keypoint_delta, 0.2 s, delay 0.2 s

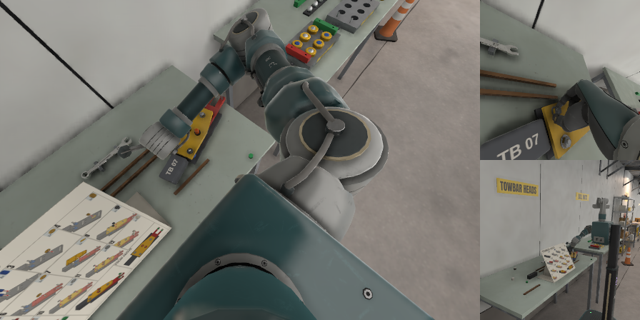R -244 574 287, 0 100 -1, -35 1 94, 4, tips 14 33 124, 16 60 126, 7 44 65, -10 41 57, -21 40 52. Base. Head -49 69. Camera 638, 0 93 36, 100 0 0

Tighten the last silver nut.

R498500499485500506520499495t504516495i503483494m500501498r499501499l500502499 B500500500 E500500
